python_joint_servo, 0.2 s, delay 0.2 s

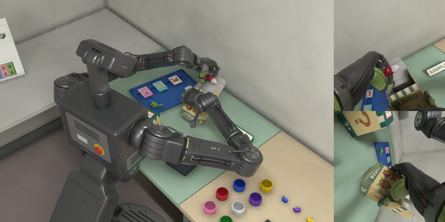R joints 63 56 -69 125 64 -45 -34, 458 -101 134, 61 6 -79, -4 100 5, 96, tips 16 -13 123, 21 105 124, 4 100 126, -13 99 122, -28 105 102. L joints 76 1 -62 88 34 -89 61, 546 -112 223, 13 -14 -98, -97 18 -15, 9, tips 17 -30 107, 19 -62 108, 6 -45 63, -10 -43 56, -22 -41 51. Torso joints 365. Base. Camera -682 -845 1396, 57 45 -69, 61 -79 -2
right.servo_j([1.099, 0.980, -1.200, 2.189, 1.118, -0.791, -0.598])
right.gripper.move(0.096)
right.move_thumb(0.016, -0.013, 0.123)
right.move_index(0.021, 0.105, 0.124)
right.move_middle(0.004, 0.100, 0.126)
right.move_ring(-0.013, 0.099, 0.122)
right.move_little(-0.028, 0.105, 0.102)
left.servo_j([1.327, 0.021, -1.085, 1.528, 0.589, -1.558, 1.065])
left.gripper.move(0.009)
left.move_thumb(0.017, -0.030, 0.107)
left.move_index(0.019, -0.062, 0.108)
left.move_middle(0.006, -0.045, 0.063)
left.move_ring(-0.010, -0.043, 0.056)
left.move_little(-0.022, -0.041, 0.051)
torso.move(0.365)
base.move(0.000, 0.000, 0.000)

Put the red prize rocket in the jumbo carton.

right.servo_j([1.099, 0.981, -1.200, 2.189, 1.119, -0.790, -0.599])
right.gripper.move(0.085)
right.move_thumb(0.015, -0.001, 0.126)
right.move_index(0.021, 0.097, 0.126)
right.move_middle(0.005, 0.094, 0.126)
right.move_ring(-0.013, 0.096, 0.123)
left.servo_j([1.273, 0.034, -1.114, 1.549, 0.546, -1.526, 1.085])
left.gripper.move(0.000)
left.move_thumb(0.017, -0.033, 0.104)
left.move_index(0.019, -0.055, 0.105)
left.move_middle(0.006, -0.046, 0.063)
left.move_little(-0.021, -0.041, 0.051)
